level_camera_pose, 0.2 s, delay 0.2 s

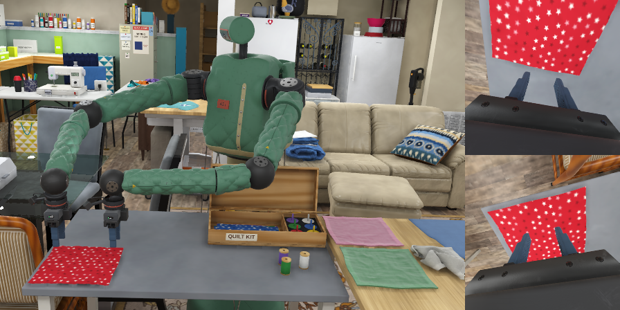R -557 742 1447, 1 100 1, -3 -1 100, 50. L -369 741 1457, 1 100 0, -3 0 100, 50. Base. Camera 836, 1 28 96, 100 -5 0
R361685612501600501497499600050 L408685614501600500497500600050 B500500500

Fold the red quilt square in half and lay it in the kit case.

R354696609500600500497500600050 L401696611500600500497500600050
